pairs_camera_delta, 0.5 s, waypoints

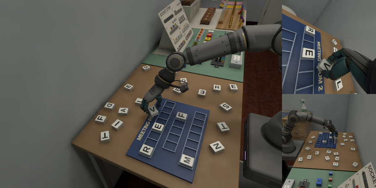R 48 62 687, 9 71 70, -92 33 -21, 26, tips 13 21 104, 18 59 105, 4 60 105. Base. Camera 556, -6 -76 -65

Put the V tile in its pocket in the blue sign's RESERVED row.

position x=+44 y=+3 z=+5 rotation rx=-0.6 ry=-30.4 rz=-26.7 grip=-15 thumb thumb_x=+2 thumb_y=+25 thumb_z=-9 index index_x=-1 index_y=-18 index_z=-6 middle middle_x=+0 middle_y=-9 middle_z=-3
